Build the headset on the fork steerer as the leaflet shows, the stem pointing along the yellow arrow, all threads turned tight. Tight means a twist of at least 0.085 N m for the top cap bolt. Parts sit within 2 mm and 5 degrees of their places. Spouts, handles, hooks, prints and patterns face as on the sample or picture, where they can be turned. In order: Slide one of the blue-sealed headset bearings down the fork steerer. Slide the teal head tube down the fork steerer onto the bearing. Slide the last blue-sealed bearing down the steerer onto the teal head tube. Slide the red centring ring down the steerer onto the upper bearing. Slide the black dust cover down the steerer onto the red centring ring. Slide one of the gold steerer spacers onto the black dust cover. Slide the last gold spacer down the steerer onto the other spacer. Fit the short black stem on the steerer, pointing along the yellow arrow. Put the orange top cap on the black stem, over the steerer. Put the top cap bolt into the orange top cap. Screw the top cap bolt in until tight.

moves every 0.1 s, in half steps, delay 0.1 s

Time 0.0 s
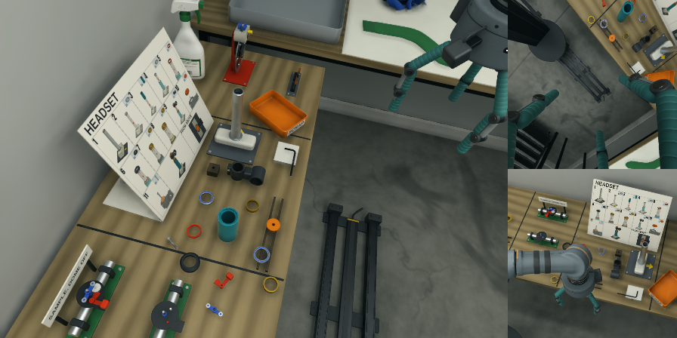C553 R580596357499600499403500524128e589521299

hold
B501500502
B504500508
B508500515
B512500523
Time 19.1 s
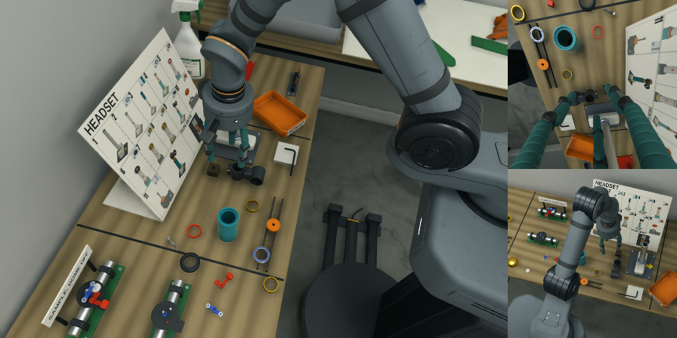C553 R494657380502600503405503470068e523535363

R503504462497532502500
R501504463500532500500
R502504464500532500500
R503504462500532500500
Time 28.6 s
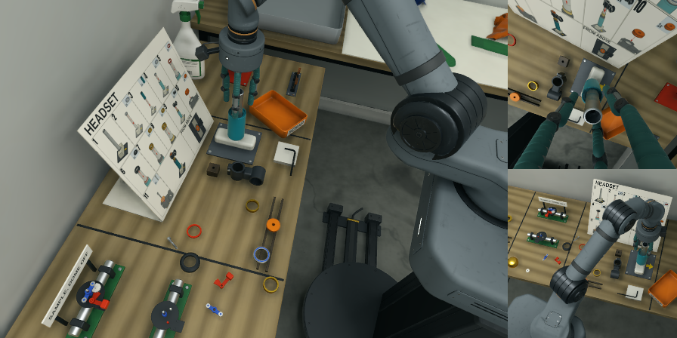C553 R498649420500600500420500560059e533538386

R506426477
R511450453
R515482427
R518510407
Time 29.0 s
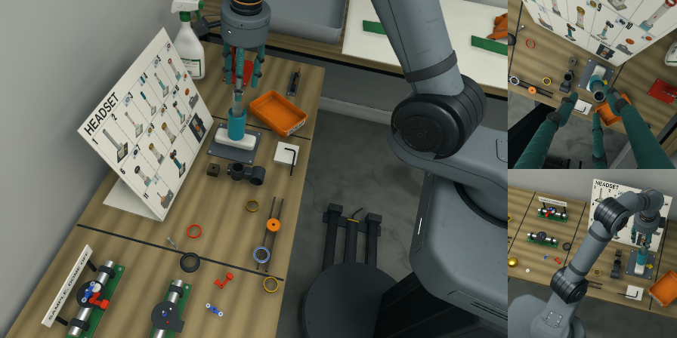C553 R500634413500600500420500560059e537529377

R520528403
R520534406
R519540409
R521546410
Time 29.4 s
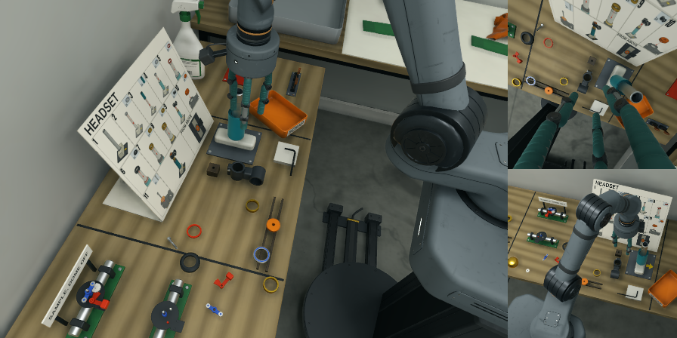C553 R503639394500600500420500560059e537526367

R519548411
R519550411
R519552411
R518552414
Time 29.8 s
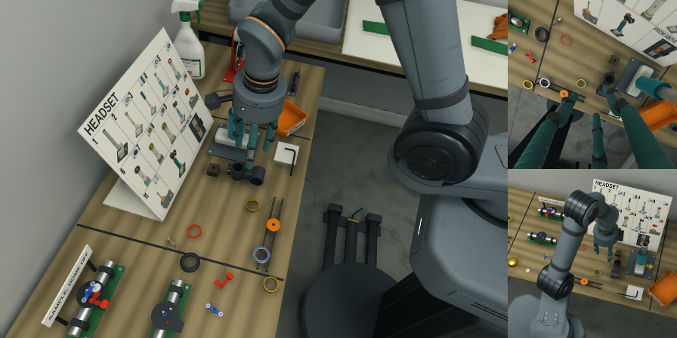C553 R508652372501600500420501560059e532527355

R517552415
R518554417
R518556417e463536450
R518558417
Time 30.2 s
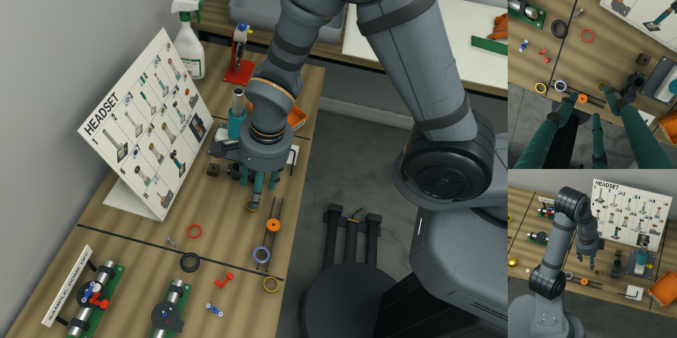C553 R512664354501600500420501561059e524534346

R517560415
R515558424
R514550439
R511540456
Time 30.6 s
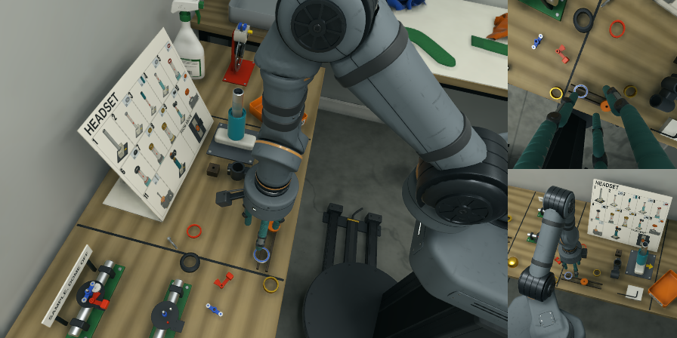C553 R516677336501600500420501560059e515545335

R506522477
hold
hold
hold
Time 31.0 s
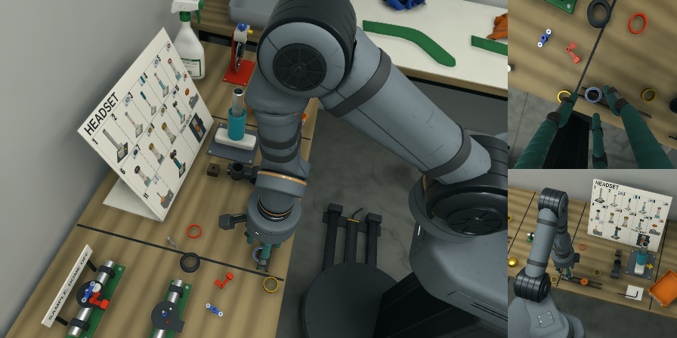C553 R516681332501600500420501560059e513548332

R501520502500500500494
R499542503
R498540501
R500528500
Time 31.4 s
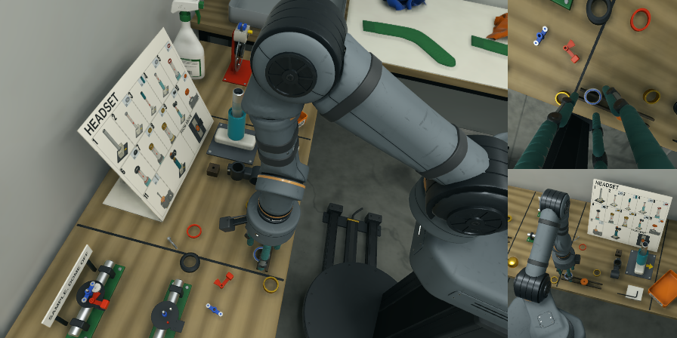C553 R517687332501600500420501561053e510555334

R501514502
hold
hold
hold
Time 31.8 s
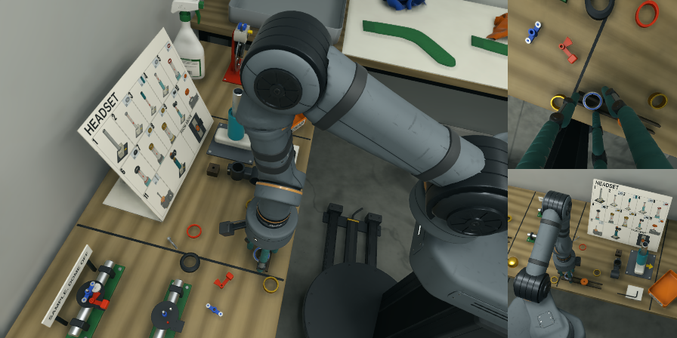C553 R517689332501600500420501560053e509557334

R500500500500500500482
hold
hold
R500500500
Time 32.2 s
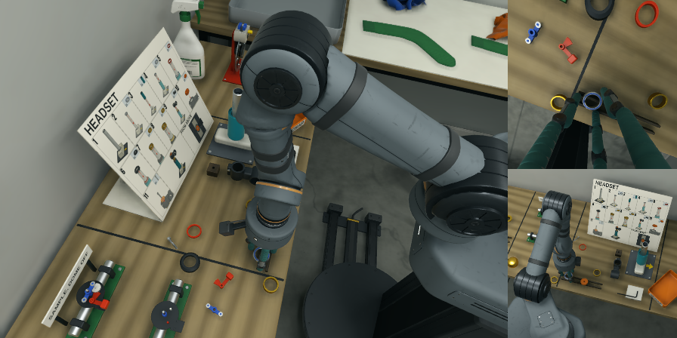C553 R517689332501600500420501560040e509557334

hold
hold
R500498500500500500494
R500486500
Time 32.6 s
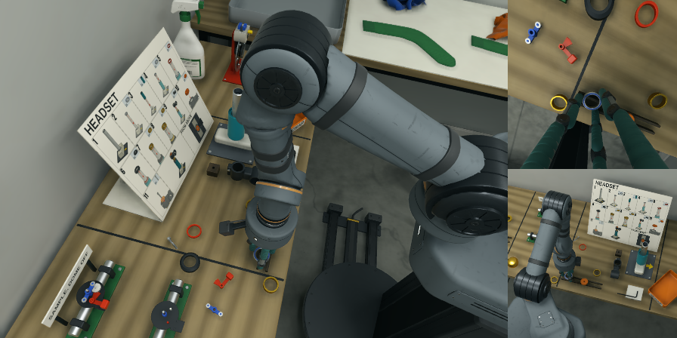C553 R517689332501600500420501560039e509556334

R498470504
R496450522
R491436543
R489430561
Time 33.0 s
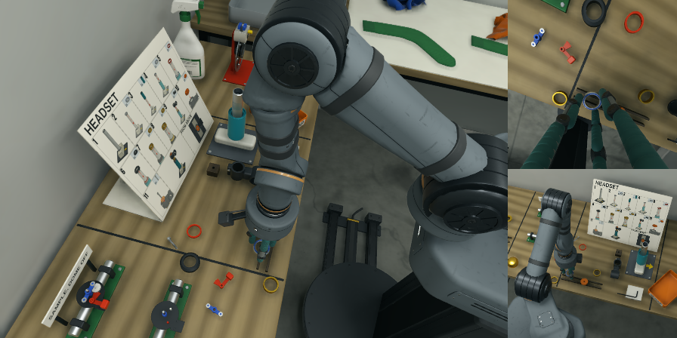C553 R515679337501600500420500561039e515546337

R486432571
R483434577e550446541
R481436581e551454538
R483438585
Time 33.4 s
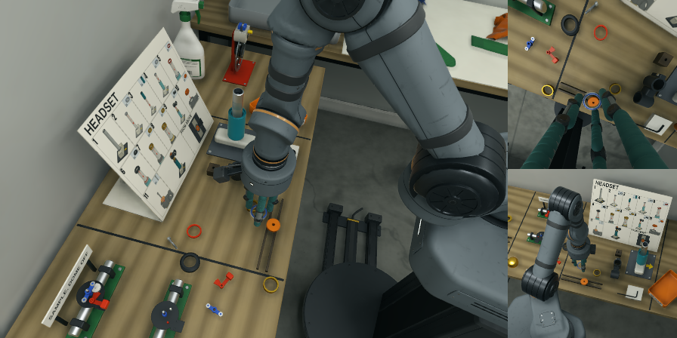C553 R512664353501600499420501561039e525533346

R483442587
R483446587
R481446589
R480448587
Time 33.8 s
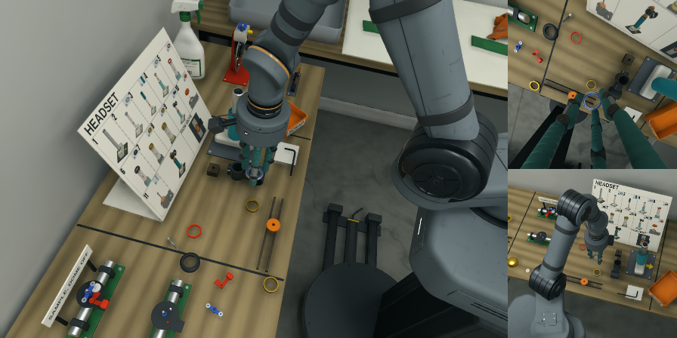C553 R509653370501600499420501560039e532528353

R481454589
R481456591
R479460592
R478466595
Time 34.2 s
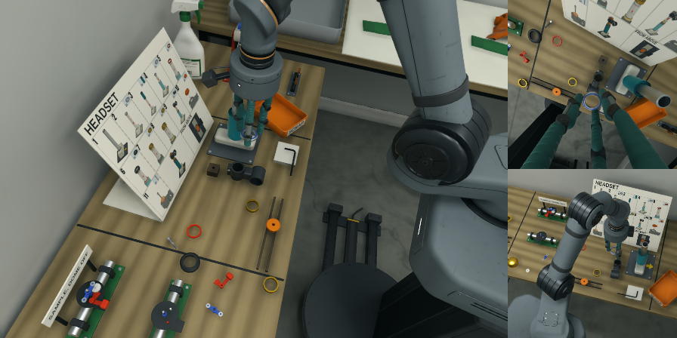C553 R504641392501600499420501560039e536527365

R480472597
R478480598
R478490595
R483502577
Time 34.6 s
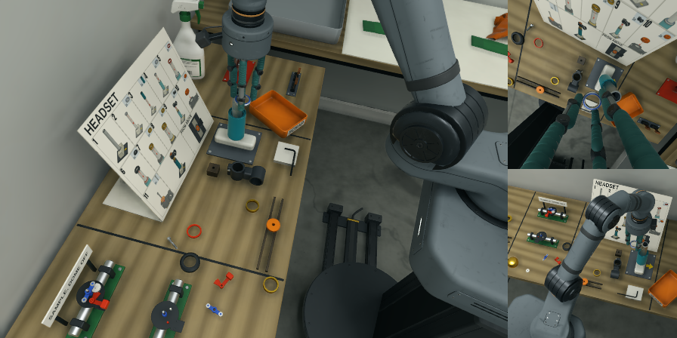C553 R500637411501600499420502560039e536531375

R488508552
R494506526
hold
hold
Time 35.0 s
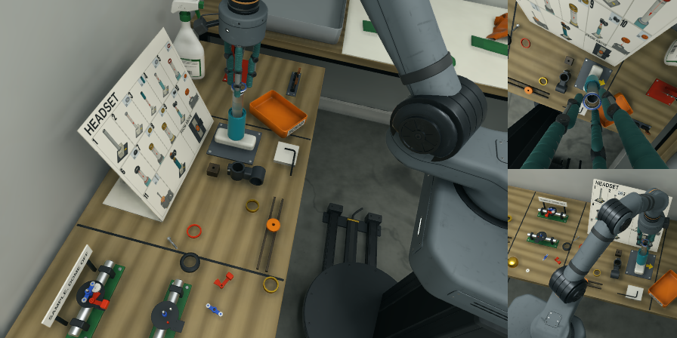C553 R498638421500600499420501560039e534536384

hold
R499510498
R499520498
R500522500
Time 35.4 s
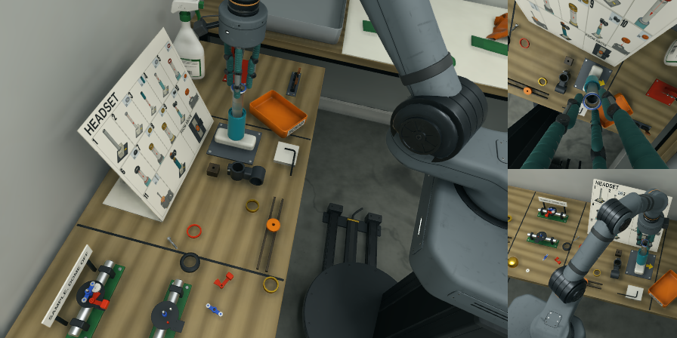C553 R498640420501600499420501560039e533537384

R500522500
R500524500
R500528500
R500540500
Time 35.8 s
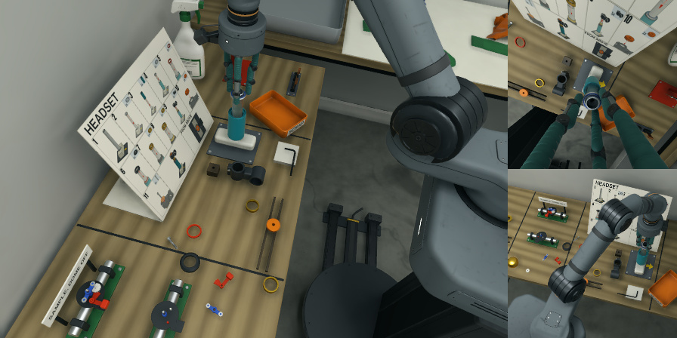C553 R498646420501600499420501560039e532540385

R500552500
R500552500
R500542500
R500530500
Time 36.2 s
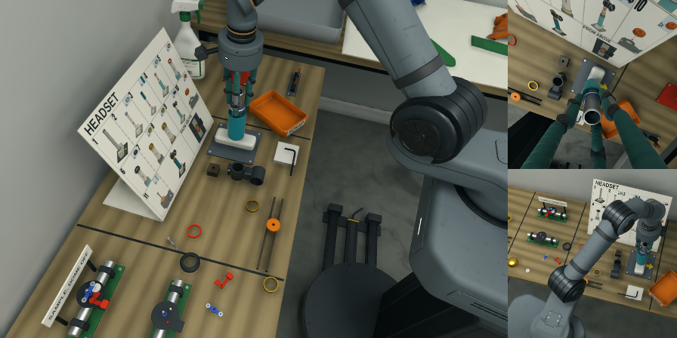C553 R498656420501600499420501560039e529545388

R500518500
R500508500
hold
hold
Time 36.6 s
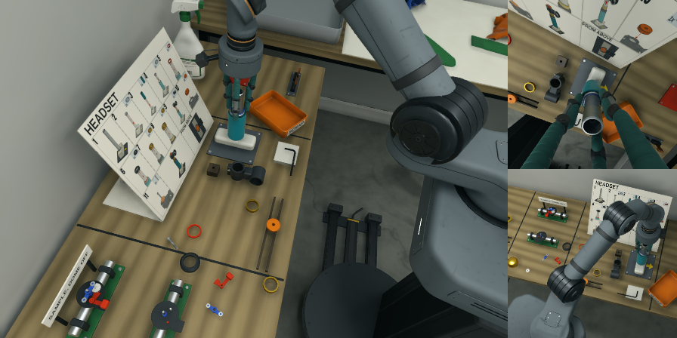C553 R498659420500600499420501560039e529546389

R500502500500500500511
hold
hold
hold
hold
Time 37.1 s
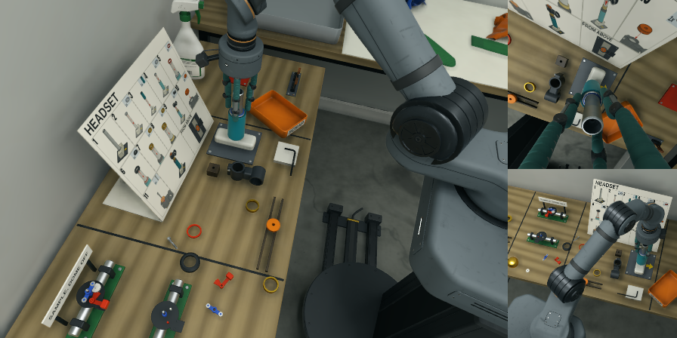C553 R498659420500600499420501560050e529547389

hold
hold
hold
R500484500
R500464500
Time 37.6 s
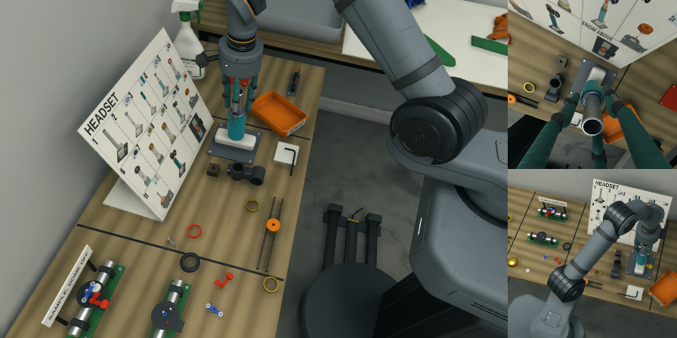C553 R498658420500600499420501560050e529546388

R500438500
R499418498
R498412494
R496422483499496498500
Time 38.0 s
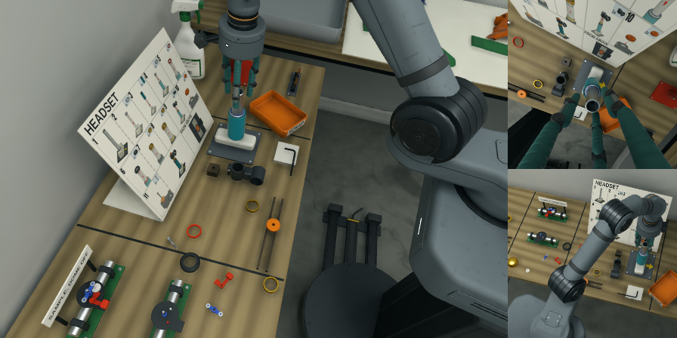C553 R498644420500600499420500560050e532540385

R489448459499494498500
R478478433499490498500
R474508416499488498500
R472528410500488500500
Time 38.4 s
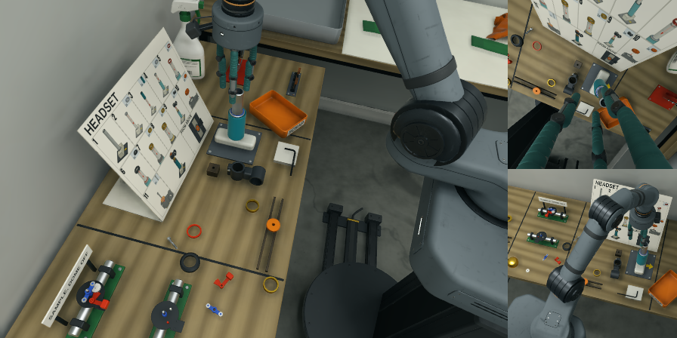C553 R494635407501600499416501555050e532532374

R473542412500486500500
R475546415500486500500
R475550418500488500500
R474554416500488500500
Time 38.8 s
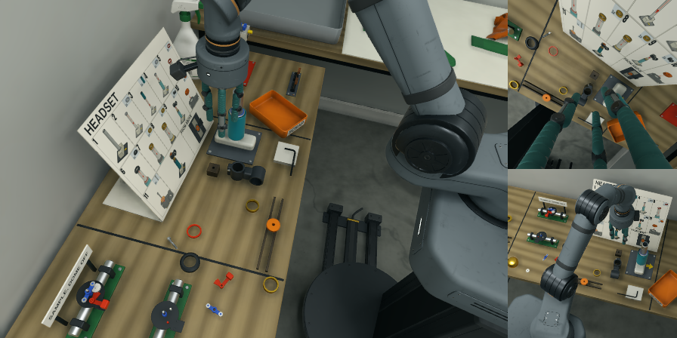C553 R488645388501600500411501546050e526534364

R476556419500486500500
R474558421500486500500
R476560424498486501500
R478560425498486501500
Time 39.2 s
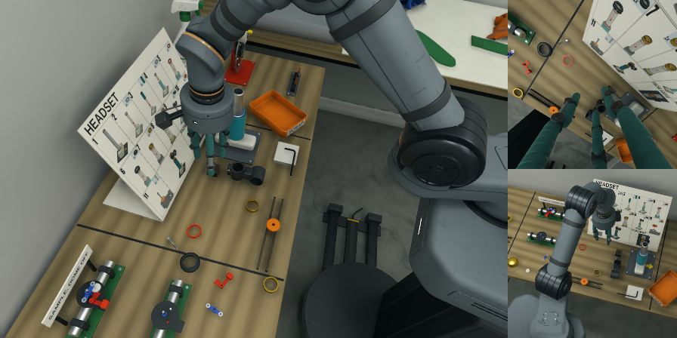C553 R483657373501600500407501538050e519538357

R476562427500488500500
R477564428501488502500
R478568430499486503500
R480568436498488501500
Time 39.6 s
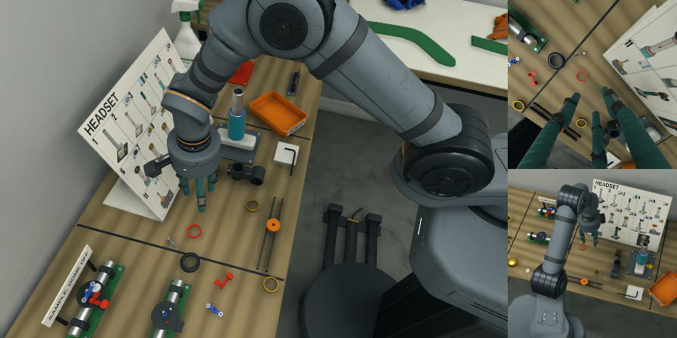C553 R478671357501600500404501528050e510547348

R485560454500492500500
R491546472
R495526486499498503500
hold
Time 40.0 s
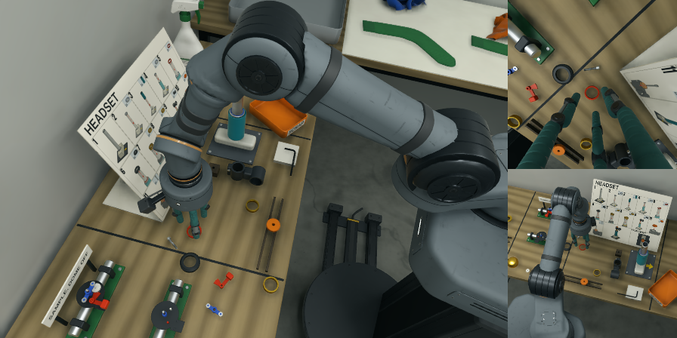C553 R475683347502600500403502523050e504558341

hold
hold
R500520500
R501542502
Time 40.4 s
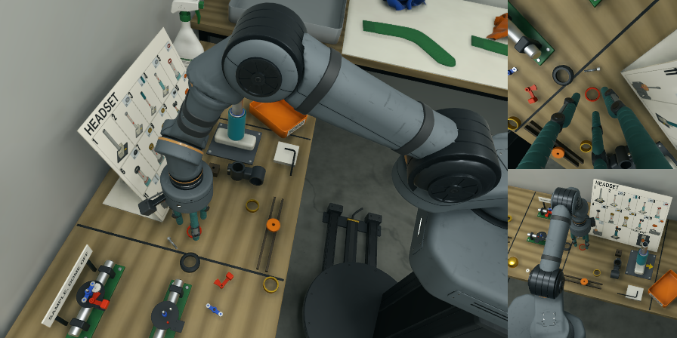C553 R475685347501600500403501523050e503560341

R498542501
R498528501
R500512500
hold
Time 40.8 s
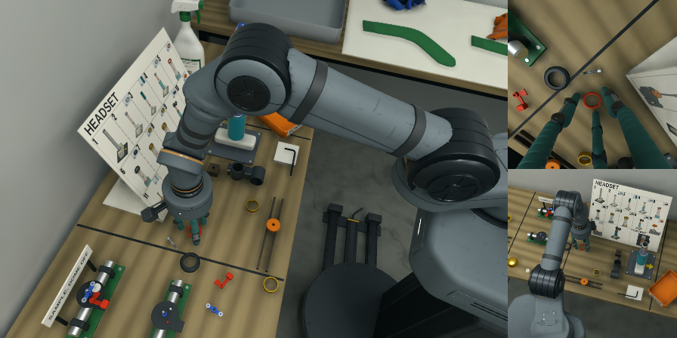C553 R475692348501600500403501523050e501566342

R500500500
hold
R500500500500500500480
hold
hold
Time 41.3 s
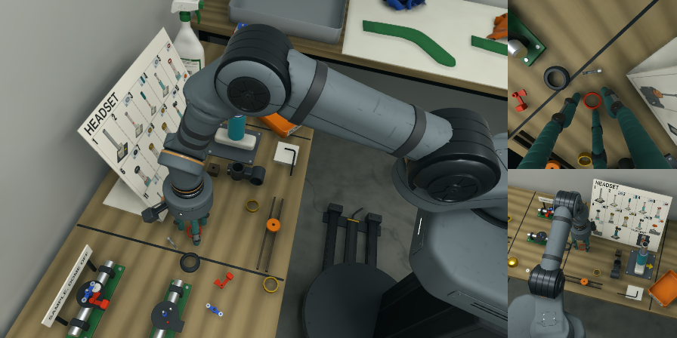C553 R475692348501600500403501523043e501566342

hold
hold
hold
R500498500500500500494
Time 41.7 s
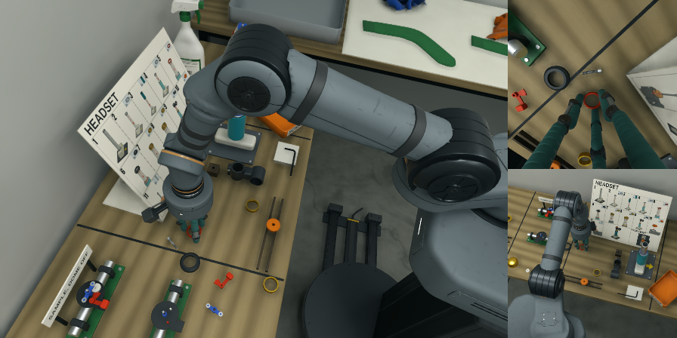C553 R475692348501600500403501523035e501566342

R500484500
R501466504
R506442520
R513424540
